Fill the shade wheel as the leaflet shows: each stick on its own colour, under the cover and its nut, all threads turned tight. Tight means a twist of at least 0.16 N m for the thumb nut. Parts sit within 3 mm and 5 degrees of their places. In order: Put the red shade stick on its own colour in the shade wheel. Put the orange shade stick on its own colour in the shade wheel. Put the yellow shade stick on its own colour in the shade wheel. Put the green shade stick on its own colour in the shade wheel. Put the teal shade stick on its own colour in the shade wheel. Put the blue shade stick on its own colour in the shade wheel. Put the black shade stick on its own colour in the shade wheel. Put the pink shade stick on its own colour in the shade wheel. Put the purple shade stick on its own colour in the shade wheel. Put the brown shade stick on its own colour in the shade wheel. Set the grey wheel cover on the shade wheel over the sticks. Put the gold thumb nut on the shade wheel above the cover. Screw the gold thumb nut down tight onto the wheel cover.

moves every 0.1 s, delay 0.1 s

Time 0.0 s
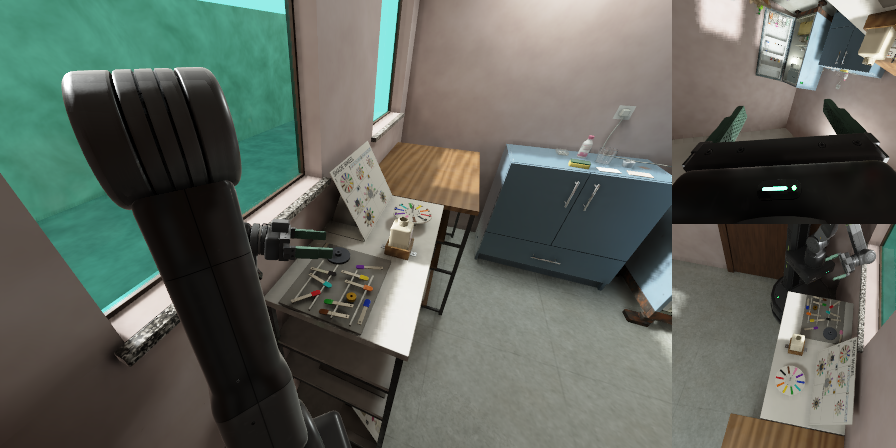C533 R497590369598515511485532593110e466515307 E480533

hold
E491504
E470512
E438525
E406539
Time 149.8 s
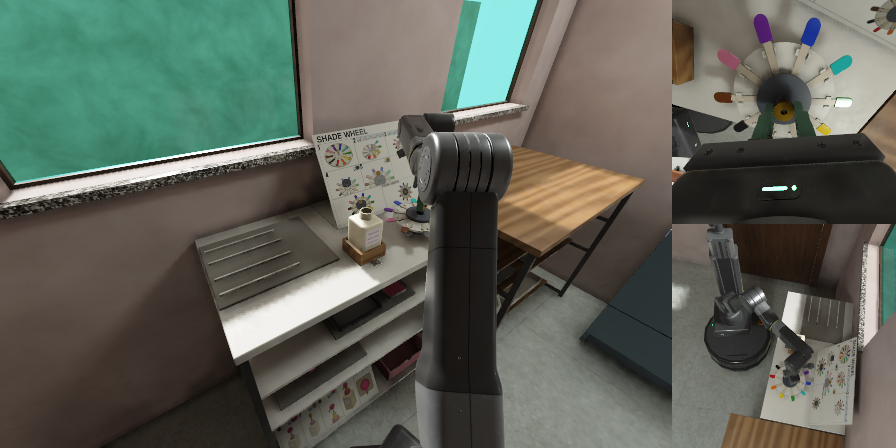C533 R566603429500600500568500574027e544536339 E542534

R500499499500552500500
R500499499500552500500
R500498499500552500500
R500498499500552500500
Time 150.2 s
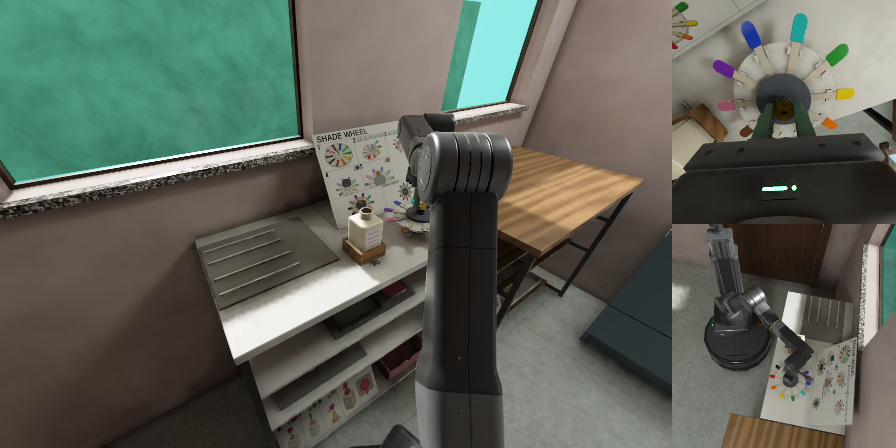C533 R566603429500600500600500504027e544536339 E542534

R500498499500552500500
R500498499500552500500
R500498499500552500500
R500498499500552500500
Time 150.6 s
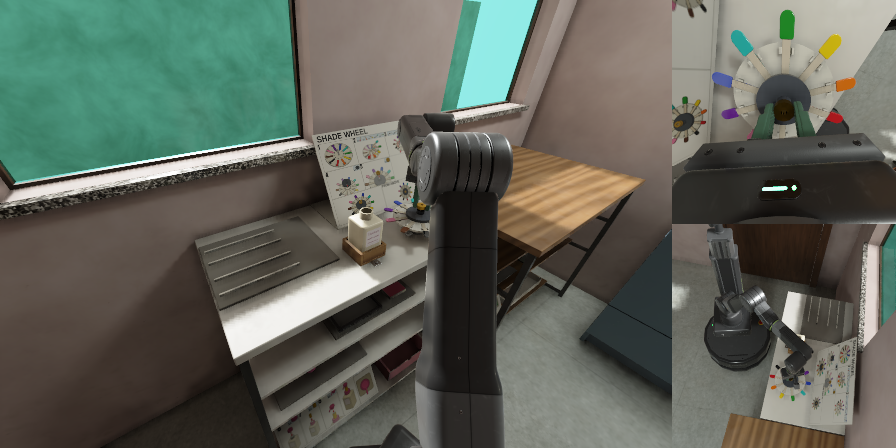C533 R566603429500600500574500432027e544535339 E542534

R500498499500552500500
R500498499500552500500
R500498499500552500500
R500498499500552500500
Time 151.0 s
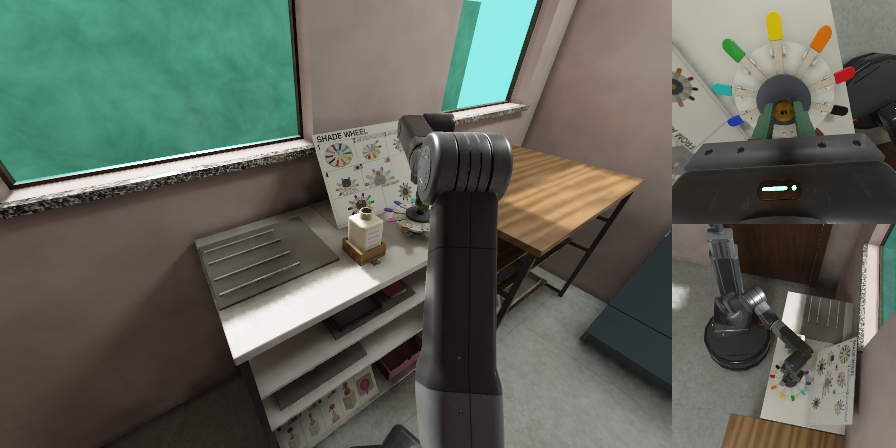C533 R566603429500600500504500400027e544535339 E542534

R500498499500552500500
R500498499500552500500
R500498499500552500500
R500498499500552500500
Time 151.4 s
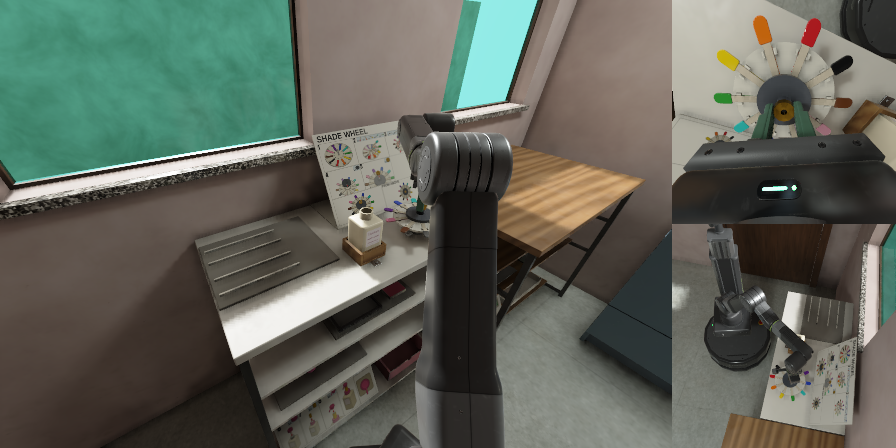C533 R566603429500600500432500427027e544536339 E542534

R500498499500548500511
R500498499500530500500
R500498499500511500500
hold
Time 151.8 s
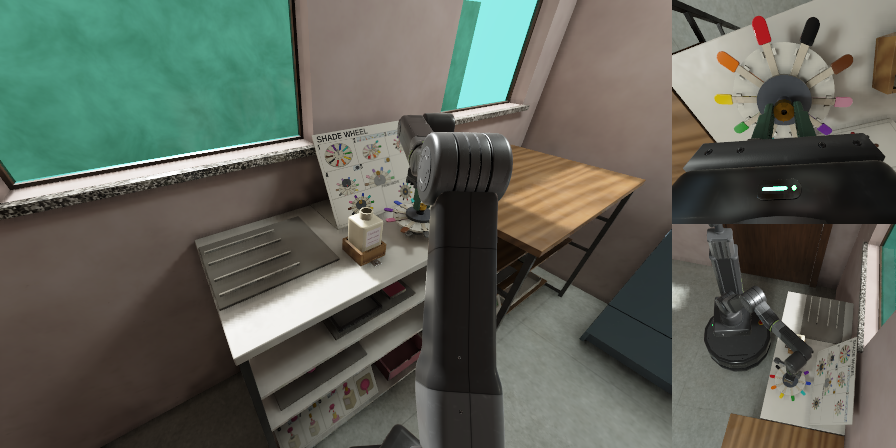C533 R566603429500600500406500465035e544536339 E542534

hold
hold
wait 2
R500499498500478500500
R500499498500456500500
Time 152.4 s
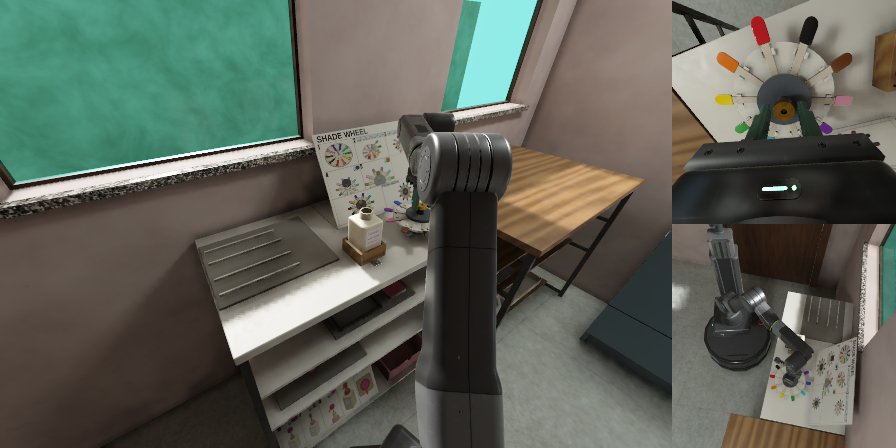C533 R566603429500600500408500461038e544536339 E542534

R500499499501449500500
R500499499500448500500
R500499499500448500500
R500499499500448500500
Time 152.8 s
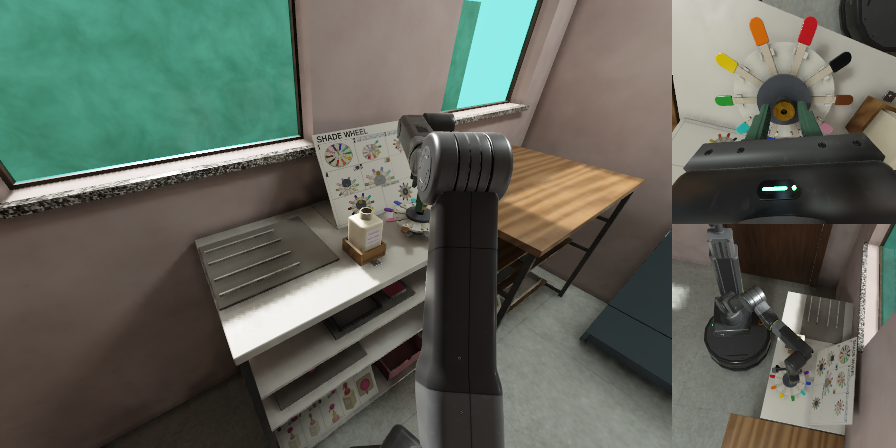C533 R566603429500600500461500408038e544536339 E542534

R500499499500448500500
R500499499500448500500
R500499499500448500500
R500499498500448500500
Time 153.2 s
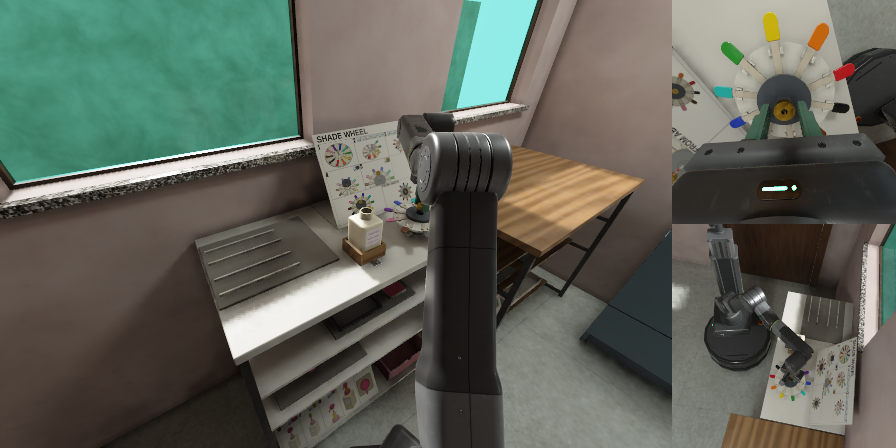C533 R566603429500600500538500407038e544536339 E542534

R500499498500448500500
R500499499500448500500
R500499499500449500500
R500499499500449500500
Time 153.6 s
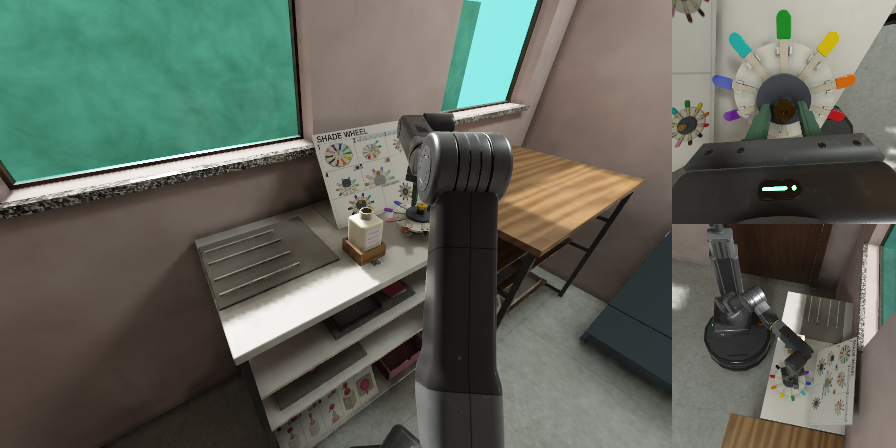C533 R566603429500600500592500461038e544535339 E542534

R500499499500448500500
R500499499500448500500
R500499499500448500500
R501499499500448500500
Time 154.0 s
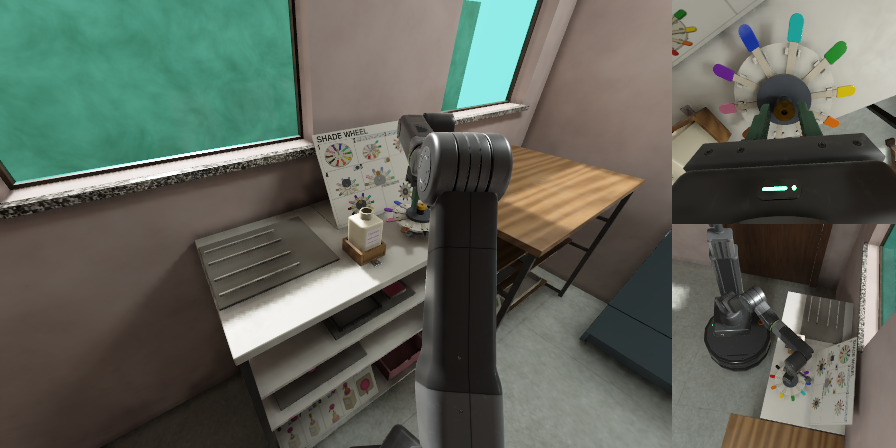C533 R566603429500600500593500537038e544536339 E542534

R501499498500448500500
R500499498500448500500
R500498499501448500500
R500499499501448500500
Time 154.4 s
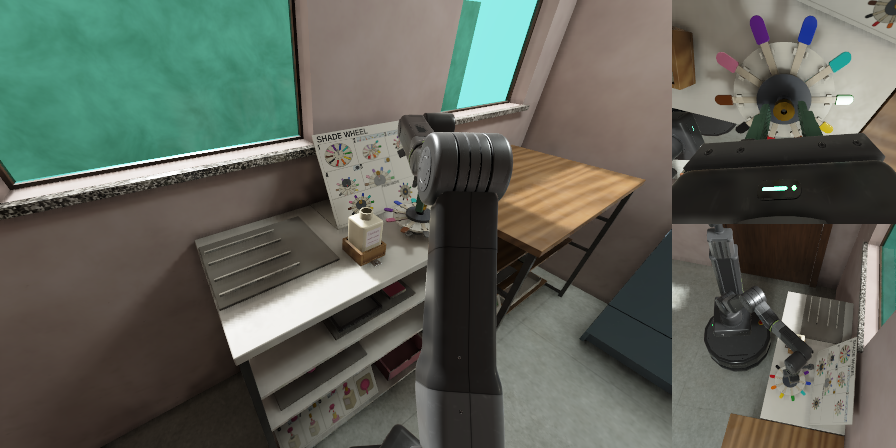C533 R566603429500600500539500592038e544536339 E542534

R500499499500448500500
R500499499500448500500
R500499499500449500500
R500499498500449500500
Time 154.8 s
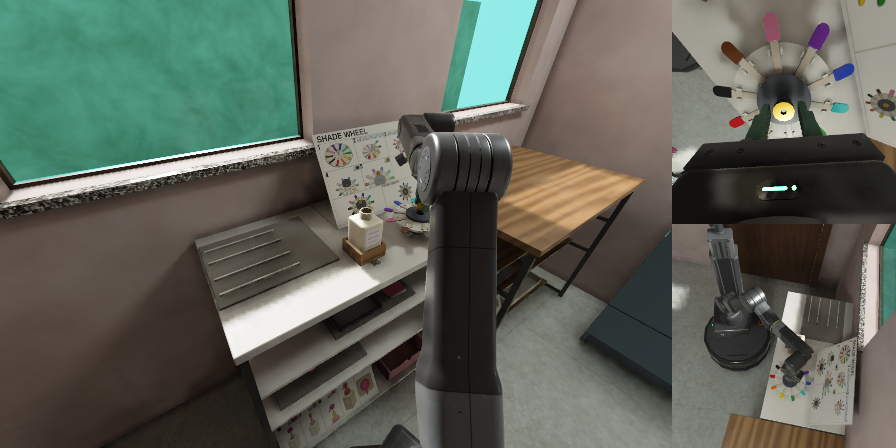C533 R566603429500600500462500593038e544536339 E542534

R500499499501448500500
R500499499501451500500
R500499499500470500500
R500499499500490500500
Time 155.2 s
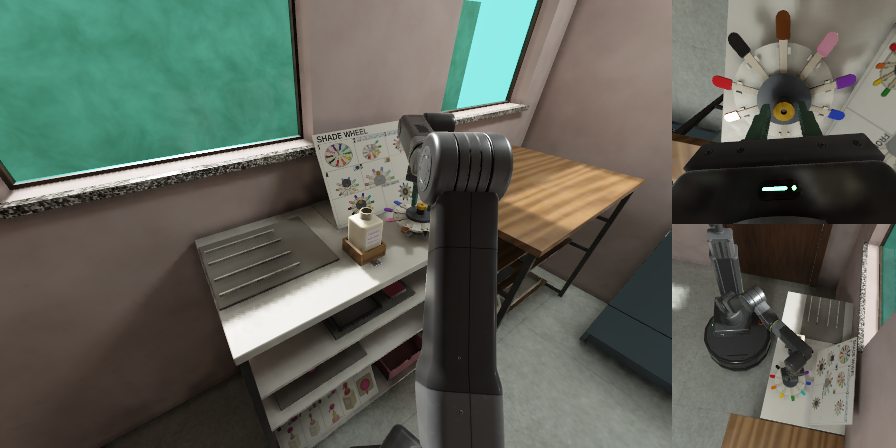C533 R566603429500600500410500545038e544536339 E542534

hold
R500498498500500500462
R500499499
hold
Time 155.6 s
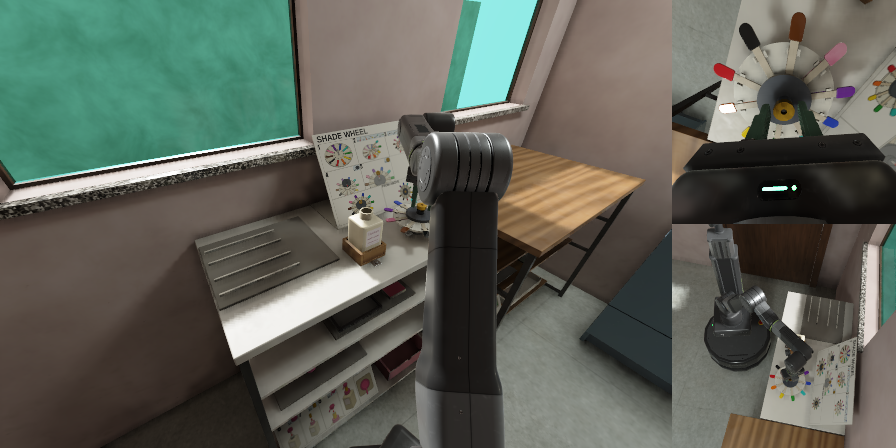C533 R566602429500600500409500541038e544536339 E542534

hold
hold
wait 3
R500499499500522500500
R500499499500544500500
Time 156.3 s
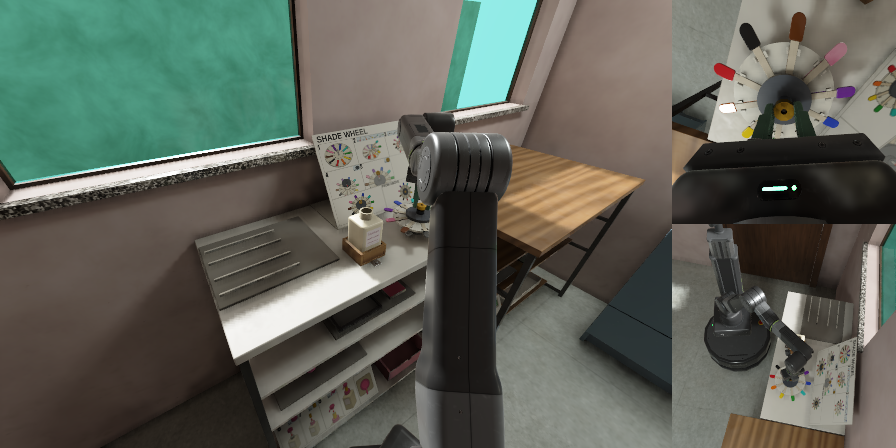C533 R566603429500600500411500545027e544536340 E542534

R500499499500551500500
R500499499500551500500
R500499499500552500500
R500499499500552500500
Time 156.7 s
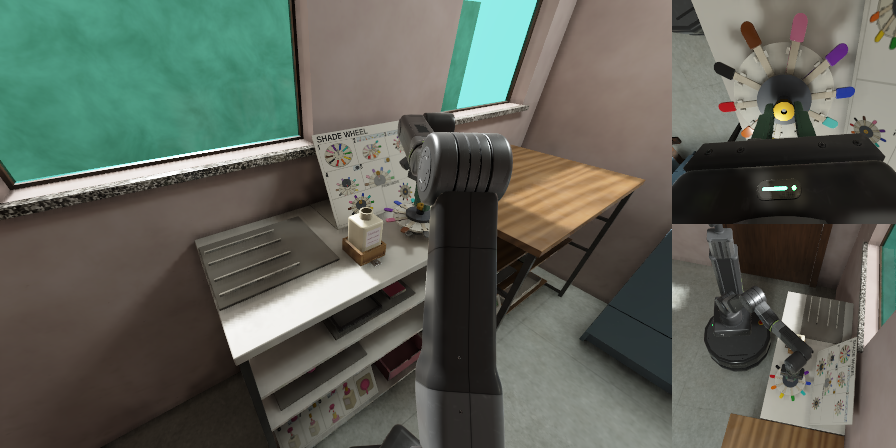C533 R566603429500600500467500594027e544536340 E542534

R500499499500552500500
R500499499500552500500
R500499499500552500500
R500499499500552500500
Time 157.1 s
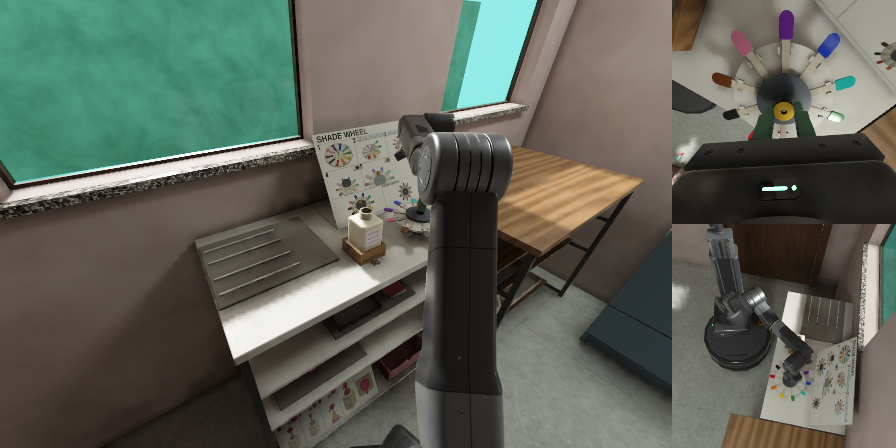C533 R566603429500600500543500590027e544536339 E542534

R500499499500552500500
R500499499500552500500
R500499499500552500500
R500499499500552500500
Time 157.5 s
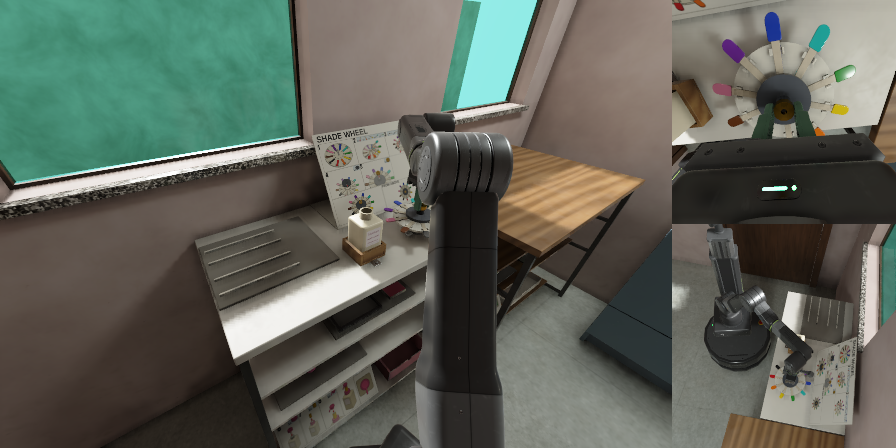C533 R566603429500600500594500533027e544535339 E542534

R500499499500552500500
R500499499500552500500
R500499499500552500500
R500499499500552500500
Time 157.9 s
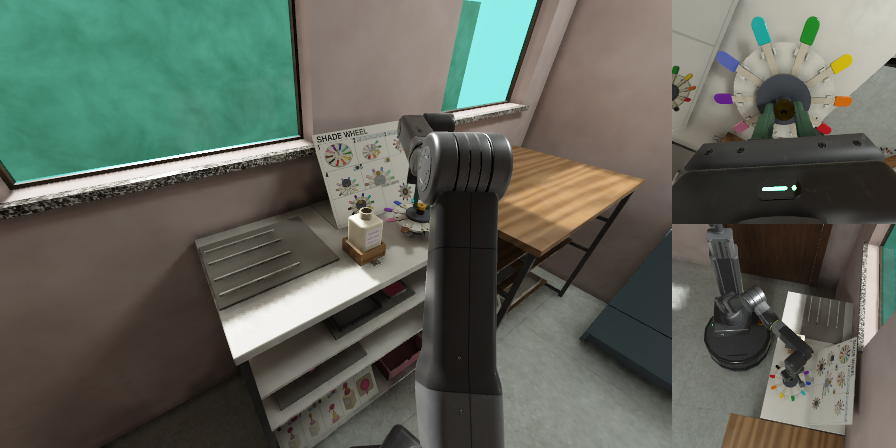C533 R566603429500600500590500457027e544535339 E542534

R500498499500552500500
R500498499500552500500
R500498499500552500500
R500498499500552500500
